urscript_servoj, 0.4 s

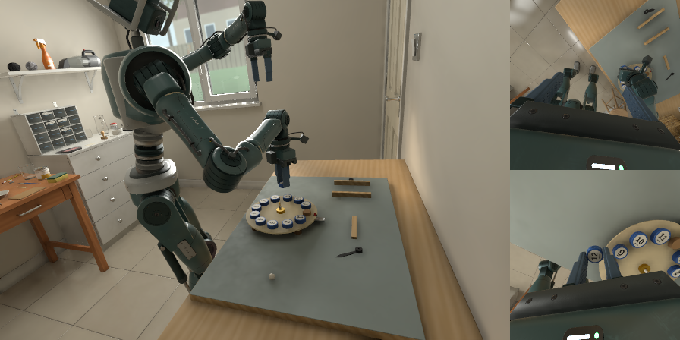R joints 20 46 -35 116 -130 101 37, 370 -254 83, 0 0 -100, 11 -99 0, 28. L joints 108 0 -81 77 -74 103 -99, 410 -76 411, 0 0 -100, 0 -100 0, 110. Torso joints 473. Base. Camera 30 -1015 453, 29 89 -36, 93 -35 -13
servoj([0.3564, 0.8062, -0.6051, 2.0223, -2.2639, 1.7714, 0.6418]) # right
rq_move(189) # right
servoj([1.8928, -0.0007, -1.4105, 1.3479, -1.2846, 1.7890, -1.7333]) # left
rq_move(0) # left
set_torso([0.473])
set_base([0.000, 0.000, 0.0000])

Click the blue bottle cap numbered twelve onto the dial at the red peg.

servoj([0.2115, 0.8951, -0.3985, 1.9908, -2.2282, 1.7341, 1.3254]) # right
rq_move(255) # right
set_base([0.000, 0.000, 0.0001])
